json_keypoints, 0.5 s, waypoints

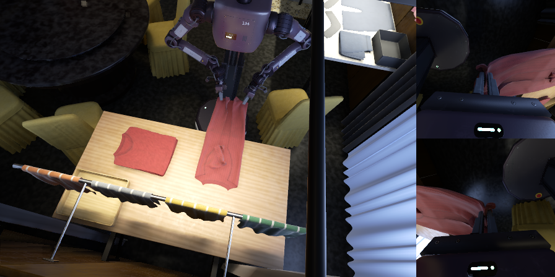R 202 -30 841, 34 24 -91, -94 1 -35, 7. L 200 138 842, 34 -25 -91, 94 0 35, 7. Base. Camera 1260 28 2265, -45 -5 -89, -20 98 4
{"right": {"points": [160.9, -58.2, 950.3, 214.9, -29.6, 846.1, 189.4, -29.5, 836.5]}, "left": {"points": [159.6, 168.3, 950.8, 213.0, 138.0, 846.8, 187.6, 138.1, 837.3]}, "base": [0.0, 0.0, 0.000]}

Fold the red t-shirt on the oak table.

{"right": {"points": [146.4, -57.4, 951.3, 199.1, -28.8, 846.5, 174.1, -28.7, 837.3]}, "left": {"points": [145.1, 167.8, 951.8, 197.5, 138.4, 847.1, 172.2, 138.6, 837.9]}}
